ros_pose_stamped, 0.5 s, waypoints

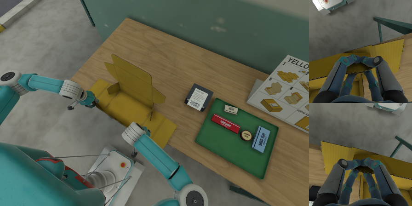R 418 -195 862, 17 0 -99, 53 84 9, 2, tips 0 -8 122, 8 0 123, 0 7 123, -7 0 123. L 443 155 854, 15 0 -99, -41 91 -6, 2, tips 0 8 122, 8 0 123, 0 -7 123, -7 0 123. Base. Camera 337 -332 1632, 32 22 -92, 49 -87 -4
right_pose: {position: {x: 0.4184, y: -0.1953, z: 0.8617}, orientation: {x: 0.279, y: 0.956, z: 0.021, w: 0.082}}
right_gripper: {position: 0.0023}
right_thumb: {thumb_x: 0.0000, thumb_y: -0.0084, thumb_z: 0.1220}
right_index: {index_x: 0.0079, index_y: 0.0000, index_z: 0.1229}
right_middle: {middle_x: 0.0000, middle_y: 0.0073, middle_z: 0.1230}
right_ring: {ring_x: -0.0074, ring_y: 0.0000, ring_z: 0.1227}
left_pose: {position: {x: 0.4433, y: 0.1551, z: 0.8544}, orientation: {x: -0.213, y: 0.974, z: -0.017, w: 0.075}}
left_gripper: {position: 0.0024}
left_thumb: {thumb_x: 0.0000, thumb_y: 0.0085, thumb_z: 0.1224}
left_index: {index_x: 0.0083, index_y: 0.0000, index_z: 0.1225}
left_middle: {middle_x: 0.0000, middle_y: -0.0073, middle_z: 0.1228}
left_ring: {ring_x: -0.0071, ring_y: 0.0000, ring_z: 0.1227}
base: {forward: 0.0000, left: 0.0000, turn_left: 0.000}

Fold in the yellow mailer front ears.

right_pose: {position: {x: 0.4361, y: -0.1876, z: 0.8644}, orientation: {x: 0.100, y: 0.992, z: 0.005, w: 0.078}}
right_gripper: {position: 0.0000}
right_thumb: {thumb_x: 0.0000, thumb_y: 0.0027, thumb_z: 0.1149}
right_index: {index_x: -0.0115, index_y: 0.0000, index_z: 0.1105}
right_middle: {middle_x: 0.0000, middle_y: -0.0124, middle_z: 0.1105}
right_ring: {ring_x: 0.0106, ring_y: 0.0000, ring_z: 0.1111}
left_pose: {position: {x: 0.4572, y: 0.1438, z: 0.8576}, orientation: {x: -0.042, y: 0.997, z: -0.003, w: 0.069}}
left_gripper: {position: 0.0000}
left_thumb: {thumb_x: 0.0000, thumb_y: -0.0039, thumb_z: 0.1149}
left_index: {index_x: -0.0103, index_y: 0.0000, index_z: 0.1104}
left_middle: {middle_x: 0.0000, middle_y: 0.0115, middle_z: 0.1109}
left_ring: {ring_x: 0.0115, ring_y: 0.0000, ring_z: 0.1109}
